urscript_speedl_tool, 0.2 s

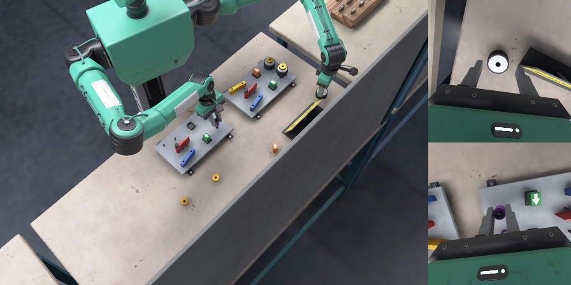R -74 1479 898, 21 96 -18, -71 2 -71, 21. L 369 1499 1056, 0 100 0, -50 0 -86, 64. Camera 2420, -5 88 48, 100 6 0

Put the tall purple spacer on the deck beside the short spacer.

speedl(in_tool([-0.007, 0.000, 0.024, 0.00, 0.00, 0.00]), a=5) # right
rq_move(216) # right
speedl(in_tool([0.000, 0.000, 0.000, 0.00, 0.00, 0.00]), a=5) # left
rq_move(107) # left
